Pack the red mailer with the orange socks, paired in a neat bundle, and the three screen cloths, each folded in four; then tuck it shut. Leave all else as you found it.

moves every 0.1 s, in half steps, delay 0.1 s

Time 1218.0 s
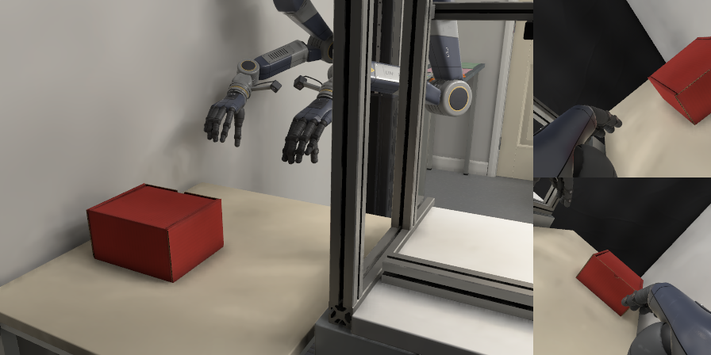C520 R473598597487592464468461413096t515488623i521603625m504606625r487607621l472604602e546548684 L519589531482595475554530578096t515512623i521395624m504394625r487393622l473399604e613571587

L510500510
hold
hold
R500500500
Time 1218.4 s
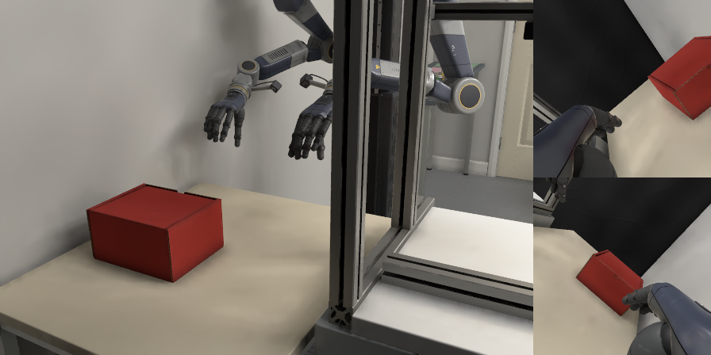C520 R473598597487592464468461413096t515488623i521605624m504606625r487607621l472604602e546548684 L521589533483595474555531578096t515512623i521394624m504394625r487393622l473399604e619569584

hold
hold
hold
hold
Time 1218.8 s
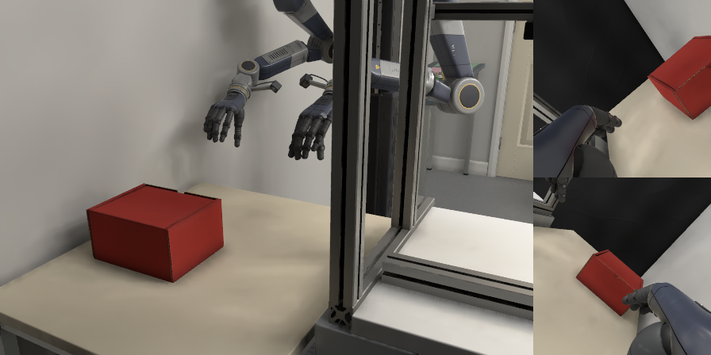C520 R473598597487592464468461413096t515488623i521606624m504606625r487607621l472604602e546548684 L521589533483595475555531578096t515512623i521394624m504394625r487393622l473399604e619569584

hold
hold
hold
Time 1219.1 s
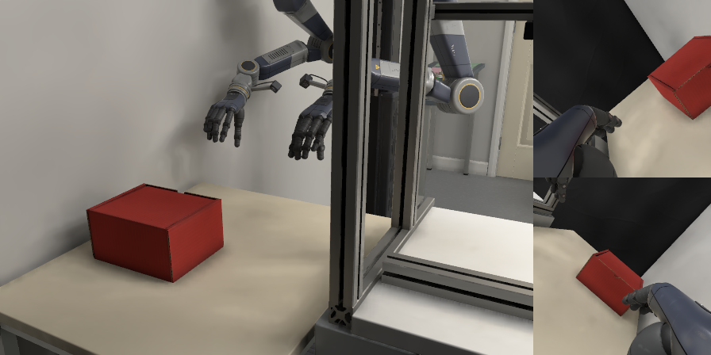C520 R473598597487592464468461413096t515488623i521606624m504606625r487607621l472604602e546548684 L521589533483595475555531578096t515512623i521394624m504394625r487393622l473399604e619569584

hold
hold
hold
hold
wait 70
done
